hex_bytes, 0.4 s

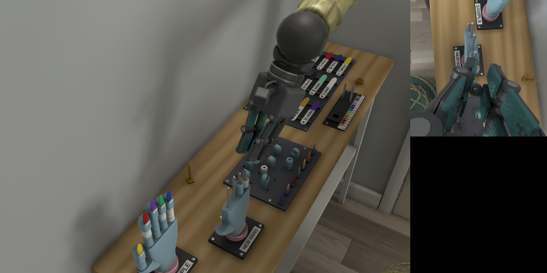R 78 577 601, -34 91 -25, -59 0 81, 17. Camera 791, -2 67 74, 100 3 0

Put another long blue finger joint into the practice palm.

B6071F82B9B97F8459FF4
